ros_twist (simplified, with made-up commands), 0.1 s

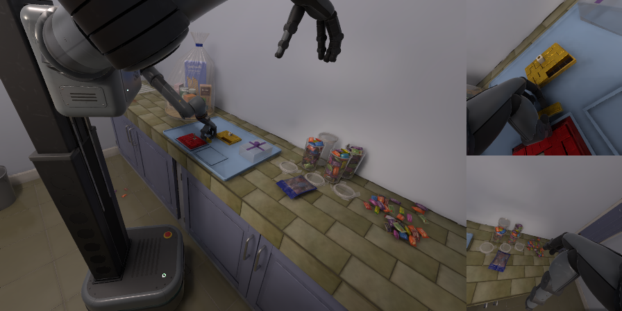R 566 -205 1292, 1 0 -100, 100 0 1, 96, tips 17 -11 123, 29 104 124, 6 105 125, -18 105 121. L 388 343 768, -19 -8 -98, -78 -59 20, 4, tips 17 -30 108, 25 -57 109, 6 -44 68, -13 -41 60. Base. Camera 304 -714 1345, 19 82 -54, 98 -17 8

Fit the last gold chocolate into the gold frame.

right_twist: {linear: {x: 0.000, y: 0.000, z: 0.000}, angular: {x: 0.00, y: 0.00, z: 0.00}}
right_gripper: {position: 0.096}
right_thumb: {thumb_x: 0.000, thumb_y: 0.000, thumb_z: 0.000}
right_index: {index_x: 0.000, index_y: 0.000, index_z: 0.000}
right_middle: {middle_x: 0.000, middle_y: 0.000, middle_z: 0.000}
right_ring: {ring_x: 0.000, ring_y: 0.000, ring_z: 0.000}
left_twist: {linear: {x: 0.011, y: -0.008, z: 0.010}, angular: {x: 0.00, y: 0.00, z: 0.00}}
left_gripper: {position: 0.000}
left_thumb: {thumb_x: 0.000, thumb_y: 0.000, thumb_z: 0.000}
left_index: {index_x: 0.000, index_y: 0.000, index_z: 0.000}
left_middle: {middle_x: 0.000, middle_y: 0.000, middle_z: -0.019}
left_ring: {ring_x: 0.000, ring_y: -0.010, ring_z: -0.014}
cmd_vel: {linear: {x: 0.000, y: 0.000}, angular: {z: 0.00}}
